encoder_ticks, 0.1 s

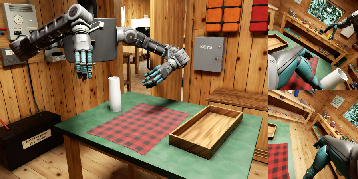R joints 83 14 -64 78 -134 92 -126, 652 -14 282, 0 0 -100, 100 0 0, 96, tips 15 -12 123, 21 106 124, 4 106 125, -13 107 122. L joints -8 65 6 114 120 -58 14, 433 257 182, -30 -83 -47, -95 30 8, 93, tips 15 7 124, 21 -101 125, 4 -101 125, -12 -101 122. Torso joints 319. Base. Camera 1425 10 446, -94 18 -30, 19 98 -3
2997,2206,1321,2940,528,3093,611,96,15,-12,123,21,106,124,4,106,125,-13,107,122,1962,2787,2117,3340,3416,1385,2205,93,15,7,124,21,-101,125,4,-101,125,-12,-101,122,319,0,0,2048

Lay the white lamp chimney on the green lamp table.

2997,2206,1321,2940,528,3093,611,96,15,-12,123,21,106,124,4,106,125,-13,107,122,1958,2709,2078,3319,3451,1374,2160,92,15,7,124,21,-100,125,4,-101,125,-13,-101,122,319,0,0,2048
